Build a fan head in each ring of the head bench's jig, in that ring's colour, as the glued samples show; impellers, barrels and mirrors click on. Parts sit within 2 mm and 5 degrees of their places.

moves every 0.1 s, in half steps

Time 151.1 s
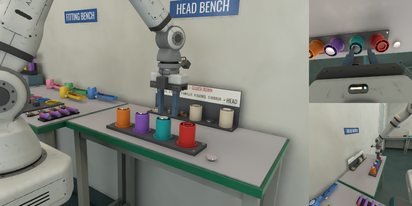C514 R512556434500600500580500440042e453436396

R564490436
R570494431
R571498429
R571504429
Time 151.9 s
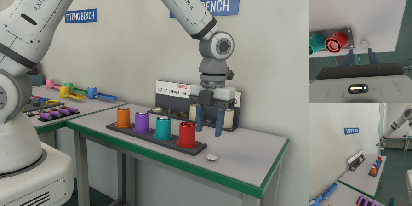C514 R541563405500600500580500440045e471443388

R520566480
R508548491
R501528498
R500514500
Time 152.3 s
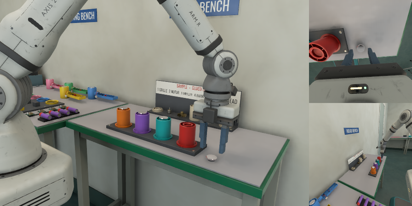C514 R543572404500600500580500440045e478448388

R500506500
hold
hold
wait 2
R498508499
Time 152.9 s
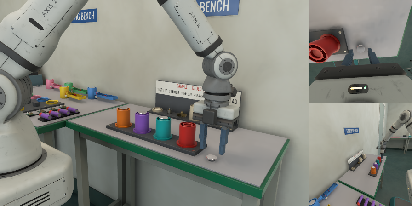C514 R543573403500600500580500440045e478449388

R499518497
R499522497
R501518498
R500512500
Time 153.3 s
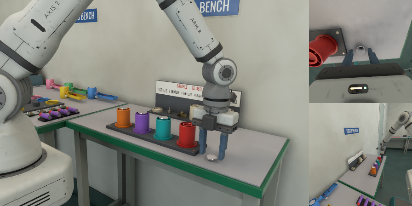C514 R542577403500600500580500440045e480450388

R500508500500500500460
R500504500500500500460
R501502503500500500460
R501500503500500500461
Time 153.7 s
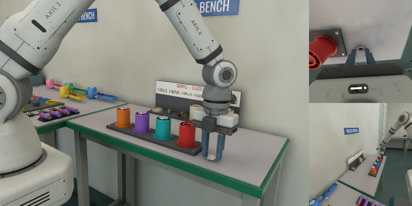C514 R543578403500600500580500440030e481451389

hold
hold
R501498498
R500486500
R500468500
